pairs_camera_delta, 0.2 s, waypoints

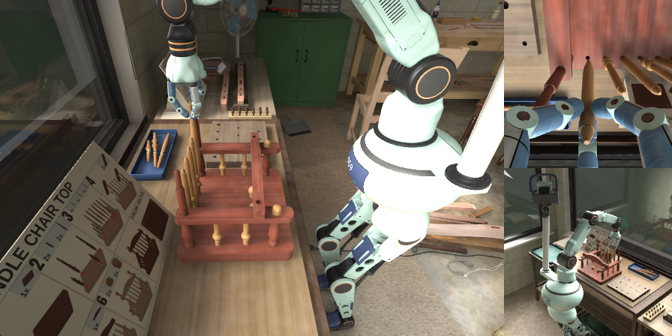R -159 -146 744, -1 79 61, -47 53 -71, 9, tips 0 -13 146, 11 6 146, -10 6 146. Base. Camera 633, 1 -79 -61

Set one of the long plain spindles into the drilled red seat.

position x=-3 y=+30 z=+23 rotation rx=-0.1 ry=+0.0 rz=+0.8 grip=-9 thumb thumb_x=+0 thumb_y=+8 thumb_z=-4 index index_x=-10 index_y=-6 index_z=-6 middle middle_x=+11 middle_y=-6 middle_z=-6 | base forward=+0 left=+0 turn_left=+0.0
